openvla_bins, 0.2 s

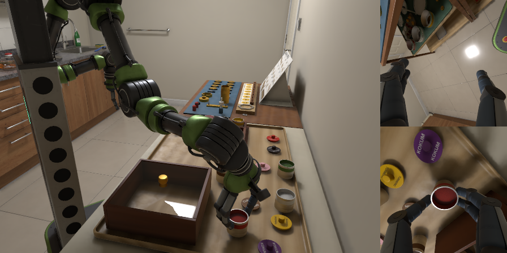R 117 218 654, -1 92 40, -86 20 -48, 42, tips 0 -29 145, 12 31 146, -12 30 146. L -354 -158 1496, 46 63 62, -69 70 -20, 126, tips 0 75 145, 12 -74 147, -12 -74 147. Base. Camera 510, 1 -92 -40

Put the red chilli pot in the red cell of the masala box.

128 128 128 128 128 128 54 128 128 128 128 126 128 128 126 128 128 128 128 128 128 128 255 128 128 128 128 128 128 128 128 128 128 128 128
